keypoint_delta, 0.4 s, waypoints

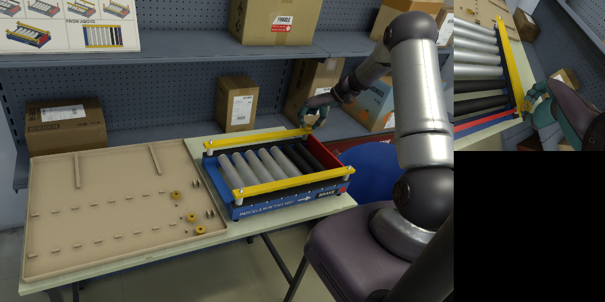R 376 581 995, 0 100 0, -94 0 33, 20, tips 15 31 124, 24 67 125, 7 64 125, -10 40 62, -21 39 56. Base. Camera 710, 8 59 80, 99 -13 0

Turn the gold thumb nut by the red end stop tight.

R499500497467499488532499511t502513496i500496499m500495497r500500497l500500498 B500500500
